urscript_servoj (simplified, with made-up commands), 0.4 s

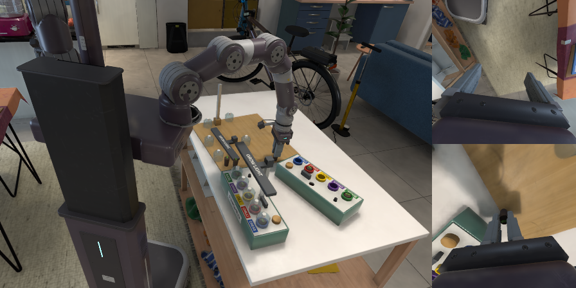R joints 48 65 13 79 0 24 22, 359 -521 52, 0 0 -100, 94 34 0, 17. L joints 45 20 18 99 0 42 -45, 337 462 295, 0 0 -100, 0 100 0, 94. Torso joints 837. Base. Camera -691 -436 803, 80 14 -58, 22 -97 6
right: servoj([0.8405, 1.1402, 0.2214, 1.3701, 0.0011, 0.4119, 0.3794])
right: rq_move(208)
left: servoj([0.7815, 0.3573, 0.3164, 1.7323, -0.0007, 0.7369, -0.7809])
left: rq_move(0)
set_torso([0.837])
set_base([0.000, 0.000, 0.0000])

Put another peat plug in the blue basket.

right: servoj([0.8413, 1.0683, 0.2214, 1.4190, -0.0004, 0.4354, 0.3538])
left: servoj([0.7823, 0.3573, 0.3165, 1.7324, -0.0003, 0.7365, -0.7819])
